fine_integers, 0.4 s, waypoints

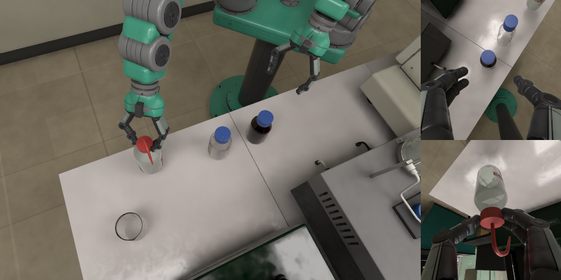R 826 -235 196, 50 8 -86, -17 99 -1, 33, tips 0 -24 144, 12 25 146, -12 26 146. L 529 56 253, 41 -11 -91, -26 -96 0, 79, tips 0 49 145, 12 -47 146, -12 -48 146. Camera 1020 -30 815, -39 -7 -92, -35 94 7
82564,-23504,19611,-2255,26002,530,3295,0,-2434,14400,1151,2515,14567,-1152,2628,14609,52903,5631,25289,29892,-4015,6575,7917,0,4866,14505,1152,-4745,14647,-1151,-4777,14640

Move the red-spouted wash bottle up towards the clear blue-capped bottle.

79356,-17081,18181,-2271,26079,570,1816,0,697,12930,1151,-35,13658,-1152,-127,13611,52899,5625,25283,29888,-4015,6591,7977,0,4890,14503,1151,-4736,14646,-1151,-4754,14624
